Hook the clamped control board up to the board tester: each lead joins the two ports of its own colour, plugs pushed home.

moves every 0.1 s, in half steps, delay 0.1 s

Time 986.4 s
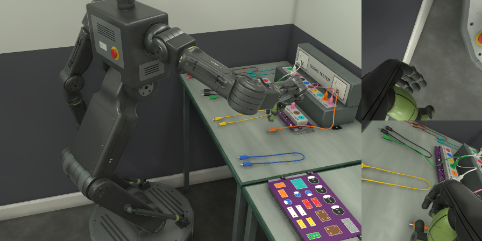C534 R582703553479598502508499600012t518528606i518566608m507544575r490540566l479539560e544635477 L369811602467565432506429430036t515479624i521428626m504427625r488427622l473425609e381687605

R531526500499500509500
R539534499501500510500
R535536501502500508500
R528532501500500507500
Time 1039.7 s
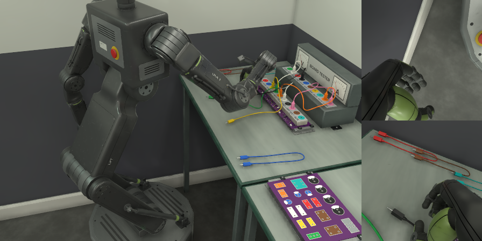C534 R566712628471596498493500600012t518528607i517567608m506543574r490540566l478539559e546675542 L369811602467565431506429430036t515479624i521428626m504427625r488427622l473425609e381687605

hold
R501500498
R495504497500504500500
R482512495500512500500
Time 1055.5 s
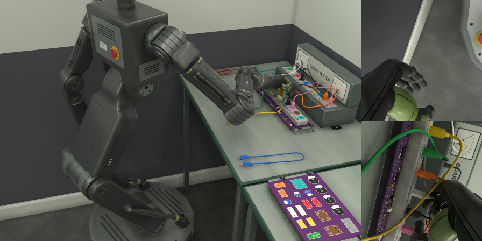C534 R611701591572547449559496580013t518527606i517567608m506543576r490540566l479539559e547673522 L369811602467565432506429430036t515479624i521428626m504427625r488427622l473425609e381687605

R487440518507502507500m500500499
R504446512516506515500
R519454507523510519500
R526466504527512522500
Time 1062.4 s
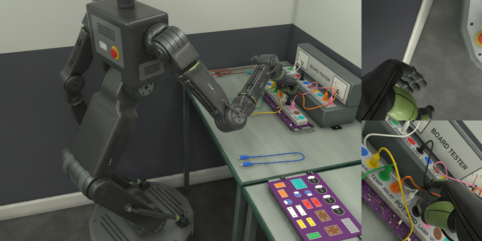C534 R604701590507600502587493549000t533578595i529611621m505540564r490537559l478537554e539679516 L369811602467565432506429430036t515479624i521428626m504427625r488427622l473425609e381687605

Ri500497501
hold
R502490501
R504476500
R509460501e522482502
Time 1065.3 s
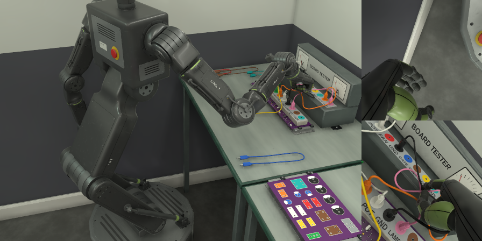C534 R615697583507600501587493549000t533578595i529610621m505540564r490537559l478537554e544674513 L369811602467565432506429430036t515479624i521428626m504427625r488427622l473425609e381687605

R478530493i500499500
R480532494
R481526497
R487510499i500497501
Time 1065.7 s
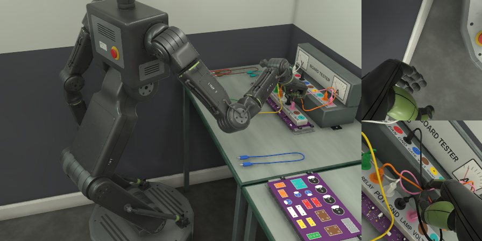C534 R610703581507600502587493549000t533578595i529611621m505540564r490537559l478537554e540677510 L369811602467565432506429430036t515479624i521428626m504427625r488427622l473425609e381687605

R493490500
R497470501m500500499
R499450502
R497438501i499498501
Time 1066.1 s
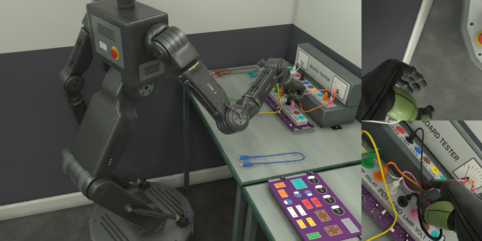C534 R609701581507600501587494549000t533578595i529610621m505540564r490537559l478537554e540676510 L369811602467565432506429430036t515479624i521428626m504427625r488427622l473425609e381687605

R494434498i499498501
R494438498
R494448501
R496466502
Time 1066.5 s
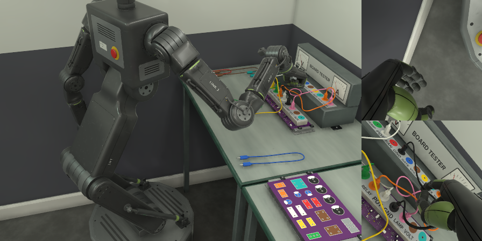C534 R608686580507600501587493549000t533578595i528608622m505540564r490537559l478537554e545672511 L369811602467565432506429430036t515479624i521428626m504427625r488427622l473425609e381687605

R499484502i501500500
hold
Ri500501500
hold
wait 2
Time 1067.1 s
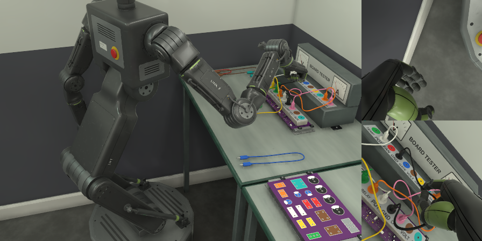C534 R608683581507600501587494549000t533578595i529610622m505540564r490537559l478537554e546671511 L369811602467565432506429430036t515479624i521428626m504427625r488427622l473425609e381687605

hold
R501500503
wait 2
R501498498i500499500
R508502491
R516506479
R523508472
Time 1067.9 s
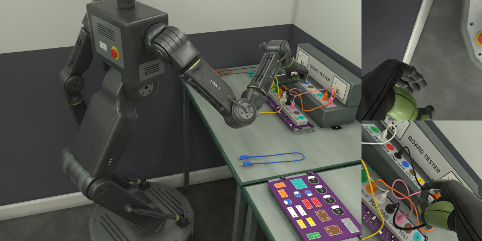C534 R609684578507600501587494549000t533578595i529610621m505540564r490537559l478537554e546671510 L369811602467565432506429430036t515479624i521428626m504427625r488427622l473425609e381687605

R527508469
R533508478
R539504487
R534488498
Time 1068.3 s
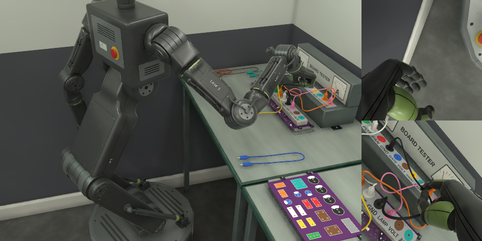C534 R616686573506600501587494549000t533578595i529609621m505540564r490537559l478537554e546669508 L369811602467565432506429430036t515479624i521428626m504427625r488427622l473425609e381687605

R526472504
R516462505i500501500
R510456506
R508458505
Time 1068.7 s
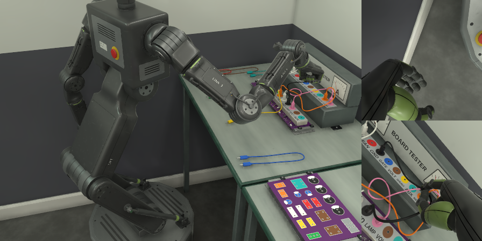C534 R621679574507600501587494549000t533578595i529610621m505540564r490537559l478537554e551666511 L369811602467565432506429430036t515479624i521428626m504427625r488427622l473425609e381687605

R507464504i500499500
R502478504
R501490503
hold
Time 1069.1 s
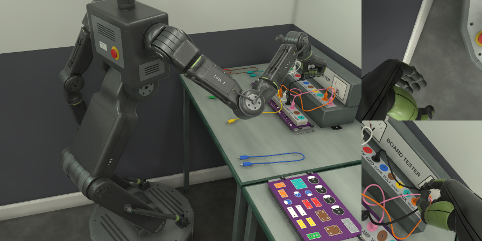C534 R622674574507600501587494549000t533578595i529609621m505540564r490537559l478537554e553663512 L369811602467565432506429430036t515479624i521428626m504427625r488427622l473425609e381687605

hold
R508512503
R518524505
R525532506
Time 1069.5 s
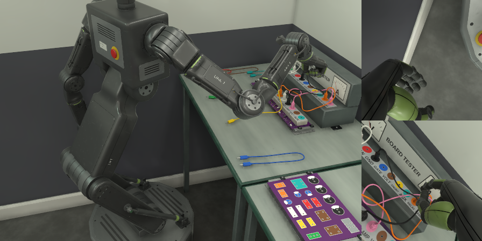C534 R624676575507600501587494549000t533578595i529609621m505540564r490537559l478537554e553664513 L369811602467565432506429430036t515479624i521428626m504427625r488427622l473425609e381687605

R528532508
R531528510
R536518514
R538506515
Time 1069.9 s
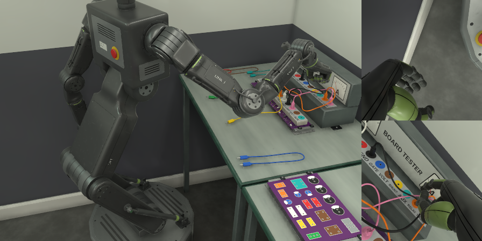C534 R631682577506600501587494549000t533578595i529609621m505540564r490537559l478537554e554664517 L369811602467565432506429430036t515479624i521428626m504427625r488427622l473425609e381687605

R534492514
R520474510
R507458504
R500454500
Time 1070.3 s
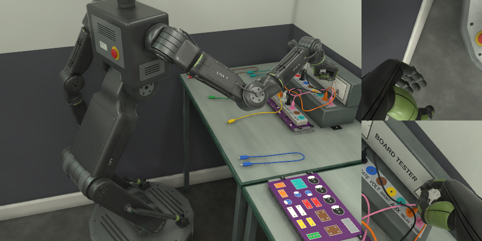C534 R636679579507600501587494549000t533578595i529609621m505540564r490537559l478537554e556661522 L369811602467565432506429430036t515479624i521428626m504427625r488427622l473425609e381687605

R499458502
R499474502
hold
hold
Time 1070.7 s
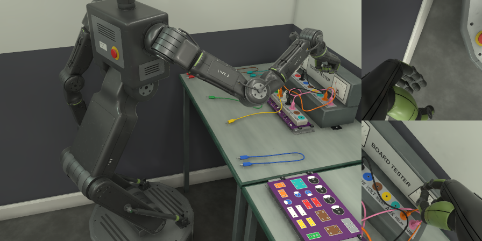C534 R636673578507600501587493549000t533578595i529609621m505540564r490537559l478537554e558658522 L369811602467565432506429430036t515479624i521428626m504427625r488427622l473425609e381687605

hold
Rt500494508i498500501m500500501
Rt497473523i493499502m500501504r500501501
Rt490439531i490497502m501502507r500500502l500500501
Rt485424521i491496502m501501506r500501505l501500502
Rt485438506i493497501m501503507r500501504l501501504
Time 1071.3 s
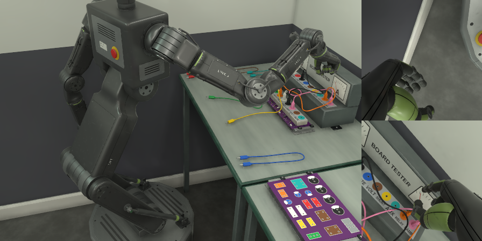C534 R636673578507600501587493549022t528538624i521608623m506541569r490538560l478537555e558658522 L369811602467565432506429430036t515479624i521428626m504427625r488427622l473425609e381687605

Rt491464495
Rt496485496m500502503r500501501
Rr500501501
Rt499505501i499494502r500501502l500501501
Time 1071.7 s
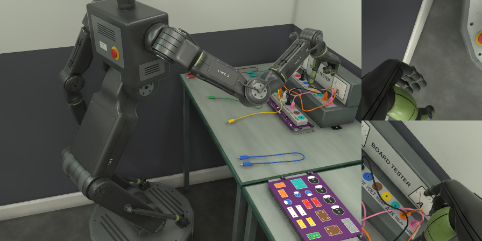C534 R636673578507600501587493549071t515488623i515606624m506544574r490539564l479538558e558658522 L369811602467565432506429430036t515479624i521428626m504427625r488427622l473425609e381687605

R492500502502496501500t500516501i500483500
R485500502501490503500t500515500i500485500
R474502500501484503500t500512495i500489495
R465504499500480504500t500510490i501488483
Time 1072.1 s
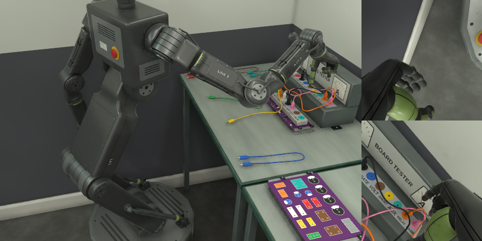C534 R634673579506600502584494553048t515503624i515589624m506544574r490540566l478539559e557659521 L369811602467565432506429430036t515479624i521428626m504427625r488427622l473425609e381687605

R456506498498476506500t501511484i501489484
R448506500500470507500t501510487i501491489
R442506501502466508500t501512492i501491497
R441506500502464508500t500510497i501489499
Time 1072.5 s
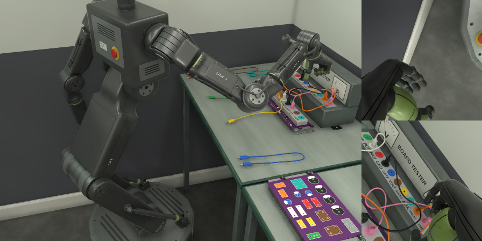C534 R623675578501600503572497569028t517517608i516576608m506544574r490540566l478539559e555661515 L369811602467565432506429430036t515479624i521428626m504427625r488427622l473425609e381687605

R441508500499464509500t500505499i500495500
R440508502499464509500t500504500i500499500
R441510500501464510500t500504498i501493497m500500498r500501499l500500499
R441512500501466510500t500501500i500498500m499500500r500500501l501500500
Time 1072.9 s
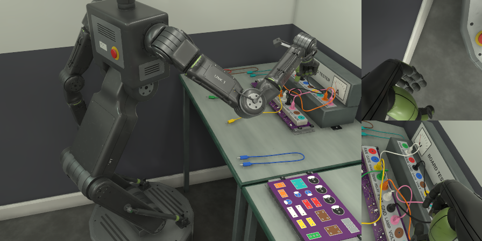C534 R610677578495600502551501586016t517525607i517568608m506544574r490540566l478539559e552663510 L369811602467565432506429430036t515479624i521428626m504427625r488427622l473425609e381687605

R441520500499466509500t501502500m500500501r500500501
R440528502500464507500t501507498i501493498m500500499r500500499l500500499
R440534502502464508500t501501500i500501500m500500501r499500500l500500501
R440536502501464510500i500502501r499500500l500500501
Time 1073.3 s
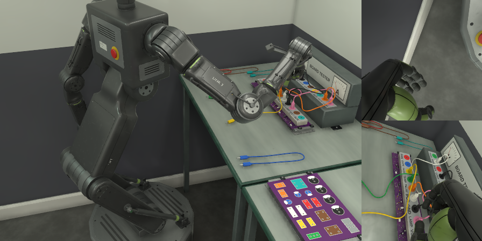C534 R597682577489599500527503596007t517530605i518562606m506544573r490540565l479539559e549666507 L369811602467565432506429430036t515479624i521428626m504427625r488427622l473425609e381687605

R440536502499464509500m500500501r500500501l500500501
R440536502499464509500
R440536502499464509500
R440536502499466509500
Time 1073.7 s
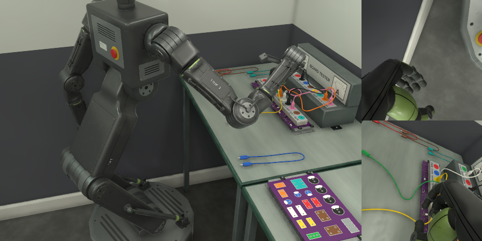C534 R585689577483599497503504600012t518528606i518566608m506544574r490540566l478539560e546668506 L369811602467565432506429430036t515479624i521428626m504427625r488427622l473425609e381687605

R440540502499466509500
R438544501501464510500
R437546503501464510500
R437546503500466507500
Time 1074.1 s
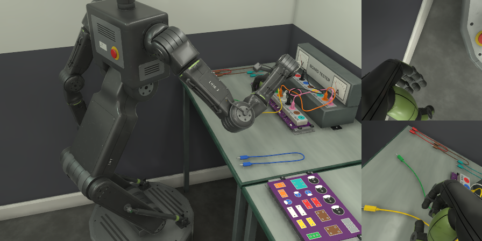C534 R570699577478597491473502596012t518528606i518566608m506544574r490540566l478539560e542672505 L369811602467565432506429430036t515479624i521428626m504427625r488427622l473425609e381687605

R444544502500470507500
R452540501500472507500
R466534502500478504500
R477530502500484504500
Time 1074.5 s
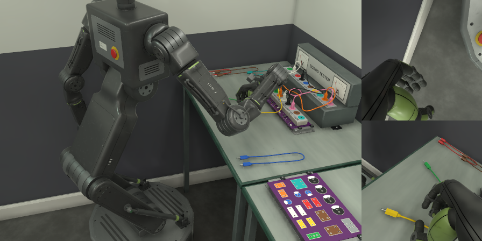C534 R558708577476596486452500588012t518528606i518566608m506544574r490540566l478539560e539676506 L369811602467565432506429430036t515479624i521428626m504427625r488427622l473425609e381687605

R489520502501490503500
hold
hold
hold
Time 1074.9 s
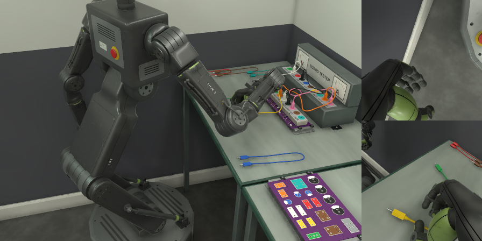C534 R556712577475596485446499584012t518528606i518566608m506544574r490540566l478539560e539676507 L369811602467565432506429430036t515479624i521428626m504427625r488427622l473425609e381687605

R491508492497504501500
R479518484497506501500
R472524480498506499500
R472524480500506500500
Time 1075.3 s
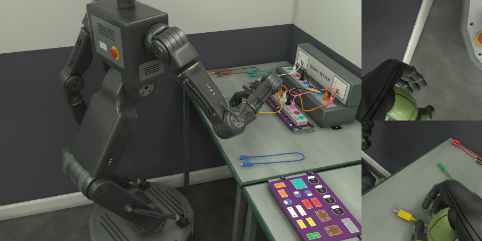C534 R552715574475596485449500586012t518528606i518566608m506544574r490540566l478539560e535677503 L369811602467565432506429430036t515479624i521428626m504427625r488427622l473425609e381687605

R480524487
R487524494
R496522500
R499518502
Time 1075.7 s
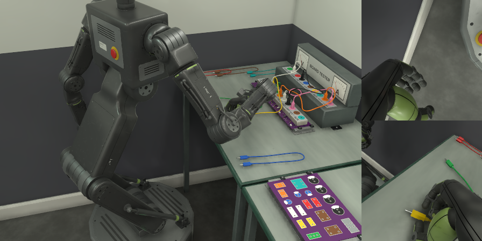C534 R549720572474596486451500587012t518528606i518566608m506544574r490540566l478539560e532678500 L369811602467565432506429430036t515479624i521428626m504427625r488427622l473425609e381687605

hold
R500502500
Rt499500500
Ri499500500
Rt500505500i500495500
R500504500
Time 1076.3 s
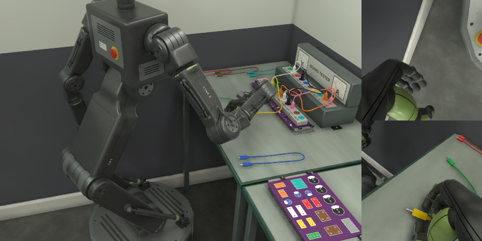C534 R549721572474596486451500587011t517528606i517565608m506543574r490540566l478539560e532678500 L368811602467565432506429430036t515479624i521428626m504427625r488427622l473425609e381687605

hold
R502506501i501495500
hold
Rt499502501i500496501
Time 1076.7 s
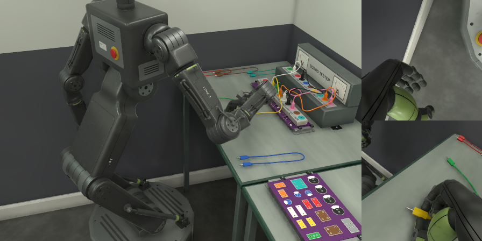C534 R549721572474596486451500587004t518532606i519559607m506543574r490540566l478539560e532678500 L368811602467565432506429430036t515479624i521428626m504427625r488427622l473425609e381687605

Rt499503501i500496501
Rt499501499i500498499
Rt501508496i502491495m500500497r500500497l501500498
Rt501515491i503486490
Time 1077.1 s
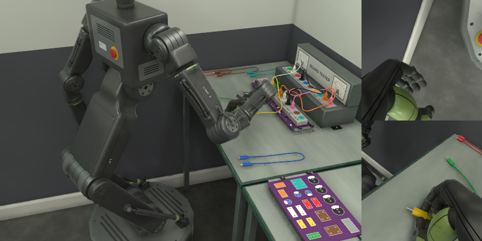C534 R549721572475596486451500587002t518534605i519557607m506543574r490540566l479539559e532679500 L368811602467565432506429430036t515479624i521428626m504427625r488427622l473425609e381687605

Rt502517491i503485490m500500497r500500497l501500497
Rt502517492i503484491m500500497r500500497l501500497
R500504500m500500497r500500497
Rm500500497r500500497l500500498
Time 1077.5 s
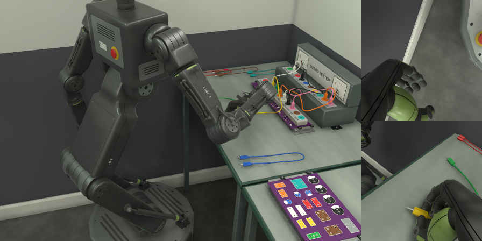C534 R549722572474596486451500587000t518536605i519556606m506544569r490540562l479539556e532679500 L369811602467565432506429430036t515479624i521428626m504427625r488427622l473425609e381687605

R500506500t502516491m500500497r500500497l500500498
hold
Rm500500497r500501497l500501498
R502498501t502515492i503486492m500500497l500501498
R500490500t502513493i503487493
